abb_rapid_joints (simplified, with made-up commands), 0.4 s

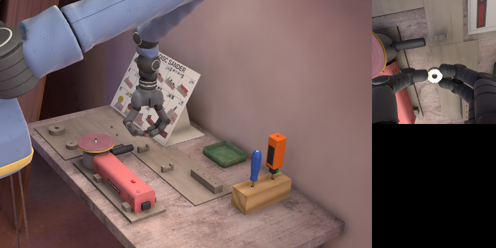R joints 113 18 -134 115 -49 7 -157, 654 -69 111, -2 0 -100, 92 -38 -1, 19, tips 0 -22 159, 15 19 159, -15 20 160. Torso joints 779. Base. Camera -509 -1360 1026, 65 62 -45, 71 -71 5
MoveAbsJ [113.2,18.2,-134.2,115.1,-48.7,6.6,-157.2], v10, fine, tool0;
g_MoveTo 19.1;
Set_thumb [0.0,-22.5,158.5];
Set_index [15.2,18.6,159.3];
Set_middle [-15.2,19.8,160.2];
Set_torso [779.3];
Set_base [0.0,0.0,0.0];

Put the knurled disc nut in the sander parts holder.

MoveAbsJ [102.7,19.6,-132.9,109.1,-50.4,-0.5,-156.0], v300, fine, tool0;
g_MoveTo 4.5;
Set_thumb [0.0,-16.7,156.5];
Set_index [15.2,13.6,156.4];
Set_middle [-15.2,13.8,157.3];
